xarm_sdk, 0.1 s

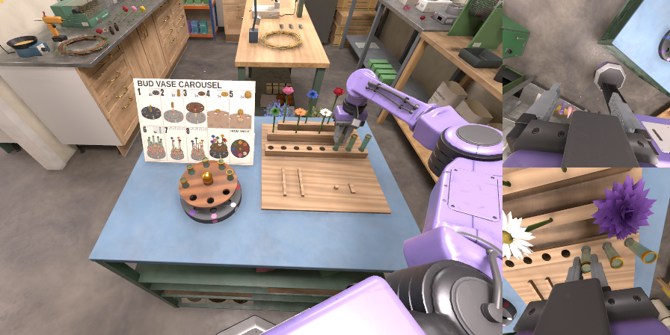R 550 -561 98, 0 0 -100, -42 -91 0, 19. L 374 453 443, 0 0 -100, 0 -100 0, 94. Base. Head -23 50. Camera 122 -30 636, 60 -25 -76, -38 -92 0
right.set_servo_cartesian([550.5, -561.3, 97.6, -179.8, 0.0, -25.1])
right.set_gripper_position(174)
left.set_servo_cartesian([374.2, 452.8, 442.6, -180.0, 0.0, 0.0])
left.set_gripper_position(850)
base.move(0.0, 0.0, 0.0)
head.move(-22.5, 49.6)

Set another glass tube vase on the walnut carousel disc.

right.set_servo_cartesian([549.2, -558.7, 140.4, -179.7, -0.1, -25.1])
right.set_gripper_position(129)
